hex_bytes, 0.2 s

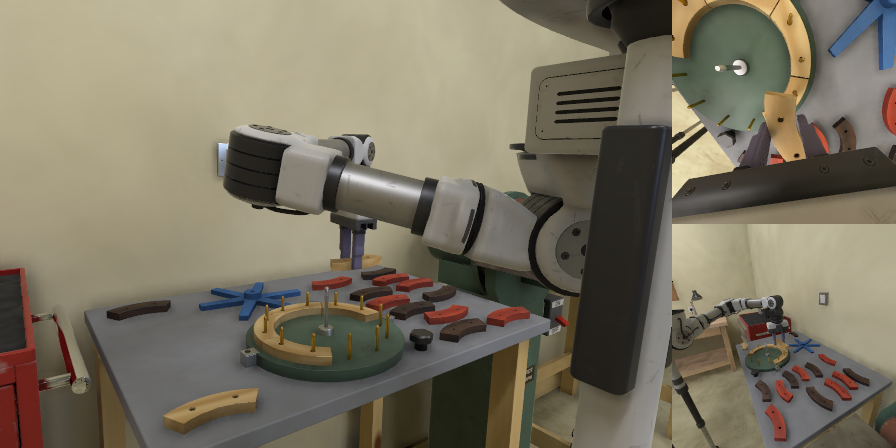R 36 213 894, -1 100 1, -47 -1 88, 37. Base. Camera 351, 0 15 99, 100 -3 0

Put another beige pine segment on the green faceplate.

9235A9807800800800FF2800800800
